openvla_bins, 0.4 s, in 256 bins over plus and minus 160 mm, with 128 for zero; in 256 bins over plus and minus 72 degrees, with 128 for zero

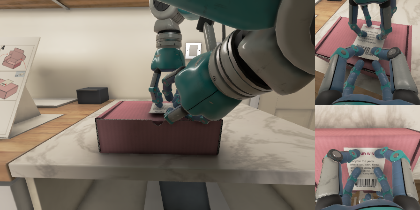R 27 -10 348, 0 96 27, 68 20 -71, 40, tips 0 -27 123, 26 0 123, 0 27 123, -28 0 123. L 38 -2 252, -29 25 92, 64 -67 38, 23, tips 0 19 123, 18 0 123, 0 -18 123, -22 0 124. Base. Head 4 14. Camera 161, 0 -97 -24

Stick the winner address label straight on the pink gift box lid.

128 124 127 128 128 128 80 128 129 128 127 128 127 128 126 128 130 128 128 127 117 116 115 127 124 47 128 128 128 128 128 128 128 128 128 130 128 128 128 128 128 128 128
